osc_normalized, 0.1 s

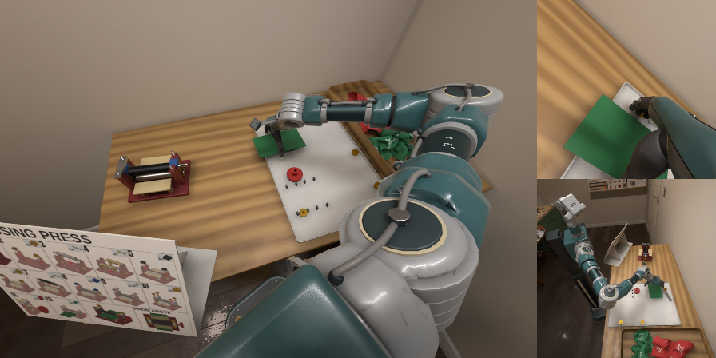R 497 -359 841, -7 1 -100, 96 -28 -7, 96, tips 15 -21 118, 21 114 120, 4 115 120, -13 116 116, -28 112 97. Base. Head -36 58. Camera 108 -46 1381, 43 -31 -85, -59 -80 0

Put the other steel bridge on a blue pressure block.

[-0.002, -0.003, 0.003, 0.000, 0.000, 0.000, -1.00, 0.000, 0.000, 0.000, 0.000, 0.000, 0.000, 0.000, 0.000, 0.000, 0.000, 0.000, 0.000, 0.000, 0.000, 0.000, 0.000, 0.000, 0.000, 0.000, 0.000]
